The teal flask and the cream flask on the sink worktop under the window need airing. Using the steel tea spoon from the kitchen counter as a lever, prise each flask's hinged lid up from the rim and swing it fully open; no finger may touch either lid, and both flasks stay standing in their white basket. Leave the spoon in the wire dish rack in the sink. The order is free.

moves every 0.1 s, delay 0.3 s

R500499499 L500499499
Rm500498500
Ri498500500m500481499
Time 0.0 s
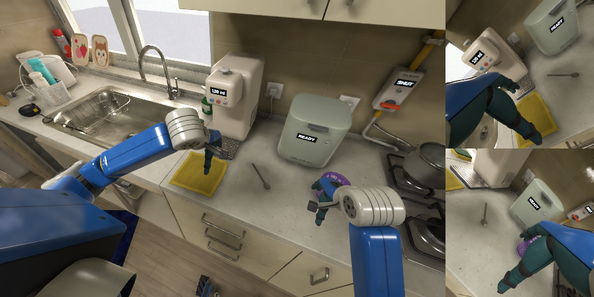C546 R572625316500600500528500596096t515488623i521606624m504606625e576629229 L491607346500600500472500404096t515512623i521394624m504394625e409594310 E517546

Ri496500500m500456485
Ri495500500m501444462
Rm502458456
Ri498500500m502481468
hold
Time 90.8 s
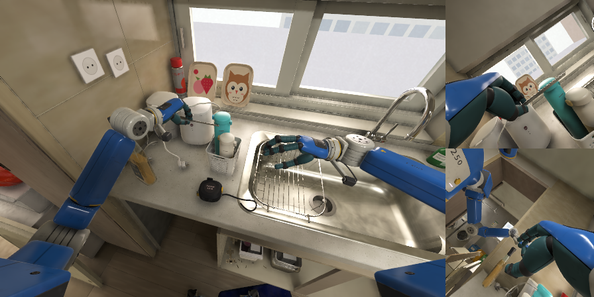C545 R537593335418558500442418500060t516515625i521591628m504589625e632574267 L468595384535582544470555422000t515461623i521448625m505447625e411609281 E500545

L476496519495485507500
L480497517496487506500t502480492i499510496m500510494
L487498512497491504500
L493498506498494503500
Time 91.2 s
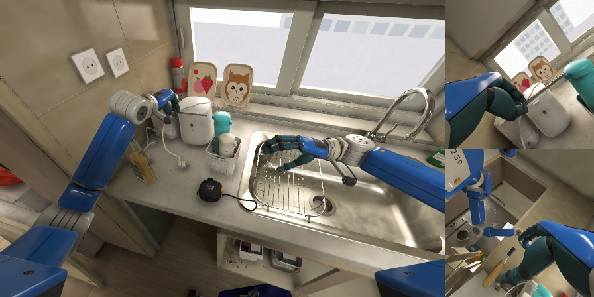C545 R537593335418558500442418500080t515499624i521595625m504595625e632574267 L454593395513589543487544411000t515461623i521448625m505447625e413603288 E500545

L497499501
L500500499
hold
hold
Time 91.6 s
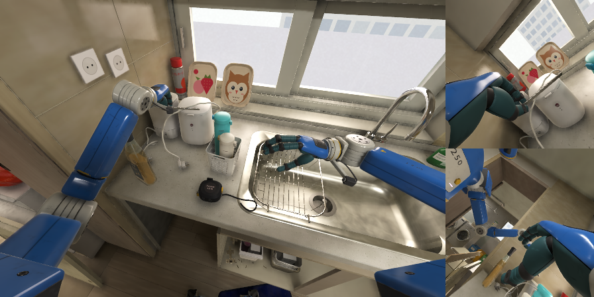C545 R537593335418558500442418500080t515499624i521594625m504595625e632574267 L447592399503592540496540408000t516460623i521447625m504447624e414599293 E500545

hold
hold
L503501499
R504502499 L504502499t501481492i499512495m500508496
R504503499 L505502499
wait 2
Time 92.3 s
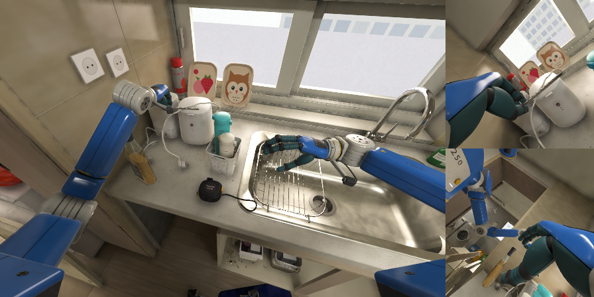C545 R537593335418558500442418500080t515499624i521594625m504595625e633574267 L447593399503592540496540408000t516460623i521447625m504447624e415599293 E500545

R502501498
hold
hold
R500501501501501500500
R496501505502502500500 Lt500481492i500513494m502507496
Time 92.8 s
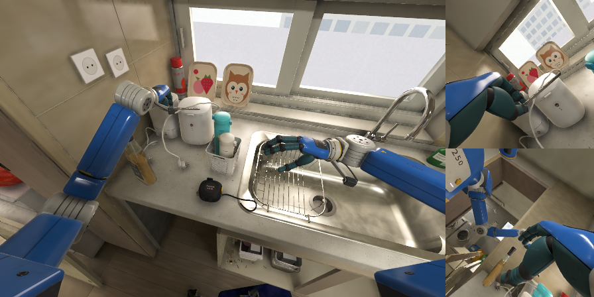C545 R538594335418558500442418500080t515499624i521594625m504595625e633574267 L448593399503592540496540408000t515460623i520447625m503448624e415599293 E500545

R490500509504504501500e493505513
R485500514506507501500e492504515 L501501499
R480500518508509501500e491505517 Li500511495m500509495
R476500522510511500500e488508520
R473500524511513499500e487508521
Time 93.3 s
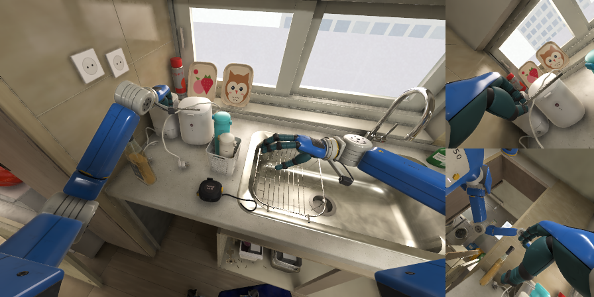C545 R535593337418557504443418499081t515499624i521594625m504595625e632575268 L448593400503592540496540409000t515461623i520447625m504447624e415599294 E500545

R471499526512515498500e484508524 Lt500481492m501508496
R469499527512516497500e482506527
R468499527513516495500e480505530
R467501525513517493500e477505531
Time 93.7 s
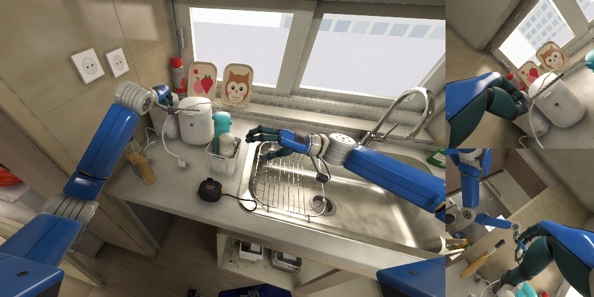C545 R525593348420555525443418497081t515499624i521594625m504595625e628578273 L448593400503592540496540408000t515461623i522447625m503447624e415599293 E500545

R468502523512517490500
R470503519512516487500
R472504514512516486500e471502533
R474505510511515484500e469501533
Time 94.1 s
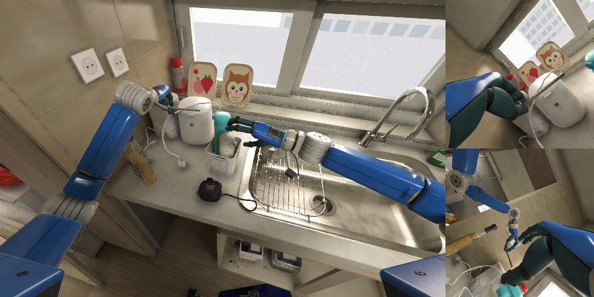C545 R511592361433553552436423497081t515499624i521594625m504595625e622580282 L448593399503592540496540408000t515461623i522447625m503447624e415599293 E500545

R478507505510514481500e468498533
R482507501509513480500e467496532
R485506497508511480500e466496530
R489505495507509479500e465495528
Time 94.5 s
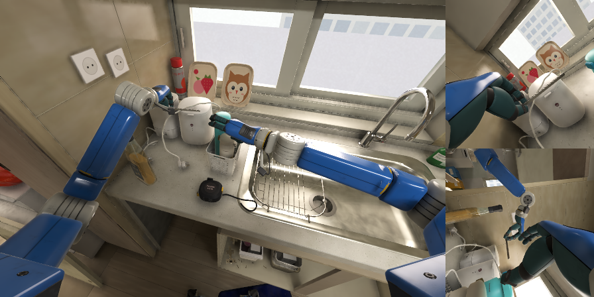C545 R499594368459554574422438501081t515499624i521594625m504595625e614581292 L448593399503592540496540408000t515461623i522447625m503447624e415599293 E500545

R493505493507508479500e466495525
R495505490506507480500e467496523
R497504489505506482500e468496521
R499503490504505484500e470495519
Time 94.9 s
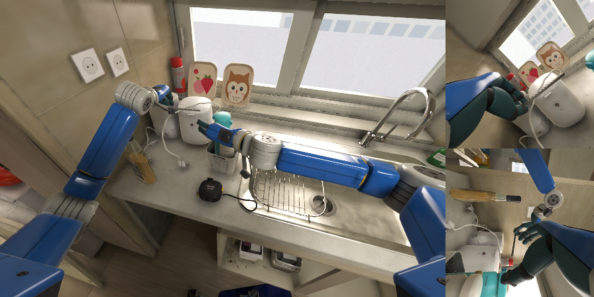C545 R493596369488552585407463509081t515499624i521594625m504595625e605579300 L448593399503592540496540409000t515461623i522447625m503447624e416599293 E500545

R501502492503504487500e474496516
R502502493502502489500e475497514
R501501494502501493500
R502500496501501496500
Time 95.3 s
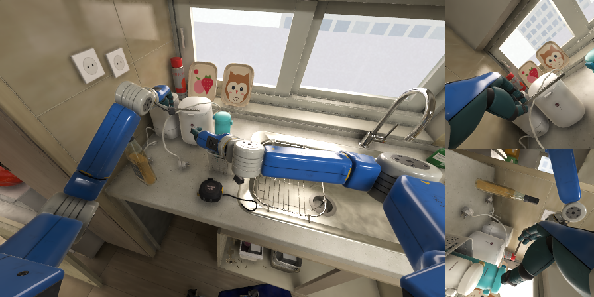C545 R492598365509545589402489515081t515499624i521594625m504595625e597578306 L449593399503592540496540409000t515461623i522447625m503447624e416599293 E500545

hold
R502500499
hold
hold
